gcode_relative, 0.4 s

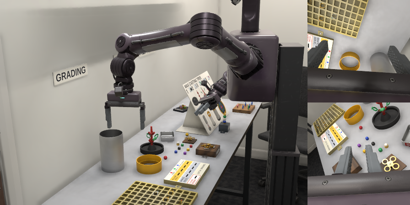R 270 -163 157, 48 79 -39, 68 -61 -41, 24. L 484 395 273, -1 0 -100, 100 0 -1, 110. Base. Camera 134 1566 696, 20 -94 -27, -98 -20 -2

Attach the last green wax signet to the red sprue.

T1 G91 G1 X-59.2 Y-96.0 Z12.1 A2.1 B6.6 C-3.4 S23.9
